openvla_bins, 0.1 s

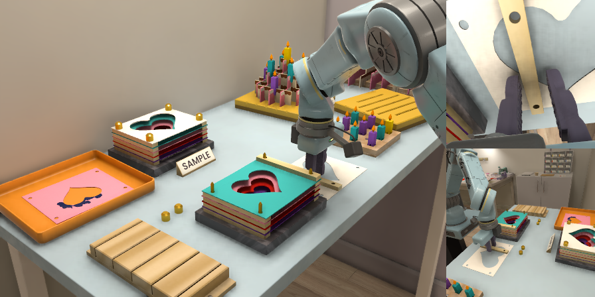R 172 49 935, 2 91 42, 66 -33 68, 24. Base. Camera 1264, -2 -91 -42

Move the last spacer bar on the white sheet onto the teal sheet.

128 129 128 128 128 128 85 128 128 128
